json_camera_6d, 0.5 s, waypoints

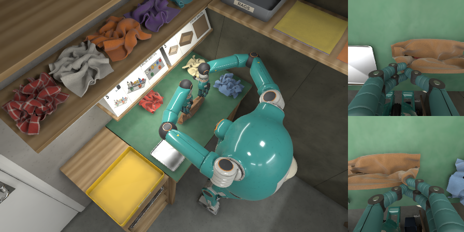R 192 -139 1604, 8 57 82, 64 -66 40, 0, tips 0 -4 143, 12 8 146, -12 3 144. L 84 -34 1537, 8 57 82, 65 -66 39, 0, tips 0 5 143, 12 -7 146, -12 -3 143. Base. Camera 1422, 1 -51 -86
{"right": {"position": [0.192, -0.139, 1.604], "rotation": [-0.765, -0.492, 0.416, 0.640, -0.656, 0.400], "gripper": 0.000, "thumb": [0.000, -0.004, 0.143], "index": [0.012, 0.008, 0.146], "middle": [-0.012, 0.003, 0.144]}, "left": {"position": [0.084, -0.034, 1.537], "rotation": [-0.760, -0.499, 0.417, 0.645, -0.656, 0.391], "gripper": 0.000, "thumb": [0.000, 0.005, 0.143], "index": [0.012, -0.007, 0.146], "middle": [-0.012, -0.003, 0.143]}, "base": [0.000, 0.000, 0.000]}

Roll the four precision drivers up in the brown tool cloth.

{"right": {"position": [0.181, -0.143, 1.610], "rotation": [-0.764, -0.491, 0.418, 0.640, -0.656, 0.400], "gripper": 0.000, "thumb": [0.000, 0.006, 0.138], "index": [0.012, -0.002, 0.142], "middle": [-0.012, -0.003, 0.142]}, "left": {"position": [0.073, -0.038, 1.544], "rotation": [-0.753, -0.494, 0.434, 0.651, -0.651, 0.390], "gripper": 0.000, "thumb": [0.000, -0.003, 0.138], "index": [0.012, 0.002, 0.142], "middle": [-0.012, 0.001, 0.141]}, "base": [0.000, 0.000, 0.000]}
